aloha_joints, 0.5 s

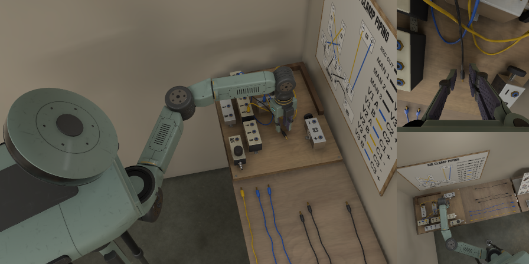R joints -49 99 92 72 78 91 -111, 830 122 61, 0 -4 -100, 100 -5 0, 26. Torso joints 616. Base. Camera 244 -646 1326, 19 58 -80, 88 -45 -12
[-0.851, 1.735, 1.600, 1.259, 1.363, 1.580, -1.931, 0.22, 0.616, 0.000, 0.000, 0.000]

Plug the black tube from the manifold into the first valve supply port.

[-0.858, 1.706, 1.621, 1.275, 1.384, 1.547, -1.935, 0.16, 0.616, 0.000, 0.000, 0.000]
